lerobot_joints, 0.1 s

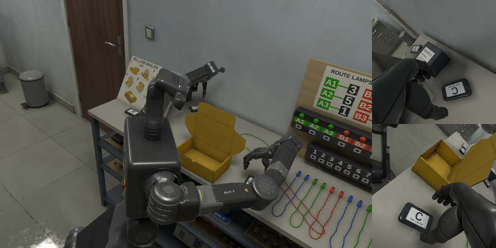R joints 86 -2 -71 47 109 -96 -84, 486 82 940, -1 1 -100, -72 69 1, 74, tips 15 2 124, 21 91 126, 4 91 126, -12 92 122, -27 92 108. L joints 79 73 -57 55 37 -100 82, 391 759 986, 0 0 -100, 36 -93 0, 74, tips 15 -2 125, 21 -91 125, 4 -91 125, -13 -92 122, -27 -90 109. Torso joints 261. Base. Camera -75 -810 1805, 21 81 -54, 98 -20 7
{"right_j1.pos": 85.6, "right_j2.pos": -2.5, "right_j3.pos": -71.1, "right_j4.pos": 47.3, "right_j5.pos": 108.7, "right_j6.pos": -96.0, "right_j7.pos": -84.4, "right_grip.pos": 77, "right_thumb_x.pos": 14.7, "right_thumb_y.pos": 1.9, "right_thumb_z.pos": 124.4, "right_index_x.pos": 21.3, "right_index_y.pos": 91.0, "right_index_z.pos": 125.8, "right_middle_x.pos": 3.7, "right_middle_y.pos": 91.1, "right_middle_z.pos": 125.5, "right_ring_x.pos": -12.4, "right_ring_y.pos": 91.8, "right_ring_z.pos": 121.5, "right_little_x.pos": -27.3, "right_little_y.pos": 92.4, "right_little_z.pos": 108.1, "left_j1.pos": 79.3, "left_j2.pos": 72.7, "left_j3.pos": -57.0, "left_j4.pos": 54.9, "left_j5.pos": 37.5, "left_j6.pos": -100.2, "left_j7.pos": 82.4, "left_grip.pos": 77, "left_thumb_x.pos": 14.8, "left_thumb_y.pos": -2.0, "left_thumb_z.pos": 124.5, "left_index_x.pos": 21.1, "left_index_y.pos": -91.4, "left_index_z.pos": 125.3, "left_middle_x.pos": 3.9, "left_middle_y.pos": -91.0, "left_middle_z.pos": 125.2, "left_ring_x.pos": -12.9, "left_ring_y.pos": -91.8, "left_ring_z.pos": 122.0, "left_little_x.pos": -27.0, "left_little_y.pos": -89.6, "left_little_z.pos": 109.0, "t1.pos": 261.4, "forward.pos": 0.0, "left.pos": 0.0, "turn_left.pos": 0.0}

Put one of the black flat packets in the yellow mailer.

{"right_j1.pos": 84.5, "right_j2.pos": -1.4, "right_j3.pos": -77.1, "right_j4.pos": 48.2, "right_j5.pos": 111.9, "right_j6.pos": -91.7, "right_j7.pos": -87.6, "right_grip.pos": 77, "right_thumb_x.pos": 14.7, "right_thumb_y.pos": 2.5, "right_thumb_z.pos": 124.4, "right_index_x.pos": 21.3, "right_index_y.pos": 91.2, "right_index_z.pos": 125.8, "right_middle_x.pos": 3.7, "right_middle_y.pos": 91.3, "right_middle_z.pos": 125.5, "right_ring_x.pos": -12.4, "right_ring_y.pos": 91.1, "right_ring_z.pos": 121.5, "right_little_x.pos": -27.3, "right_little_y.pos": 93.3, "right_little_z.pos": 108.1, "left_j1.pos": 74.3, "left_j2.pos": 74.5, "left_j3.pos": -57.6, "left_j4.pos": 55.6, "left_j5.pos": 40.6, "left_j6.pos": -92.2, "left_j7.pos": 79.6, "left_grip.pos": 77, "left_thumb_x.pos": 15.0, "left_thumb_y.pos": -2.6, "left_thumb_z.pos": 124.7, "left_index_x.pos": 21.2, "left_index_y.pos": -90.8, "left_index_z.pos": 125.2, "left_middle_x.pos": 4.1, "left_middle_y.pos": -91.4, "left_middle_z.pos": 125.2, "left_ring_x.pos": -12.9, "left_ring_y.pos": -92.0, "left_ring_z.pos": 121.9, "left_little_x.pos": -27.4, "left_little_y.pos": -93.3, "left_little_z.pos": 107.1, "t1.pos": 261.6, "forward.pos": -0.2, "left.pos": 0.0, "turn_left.pos": 0.0}
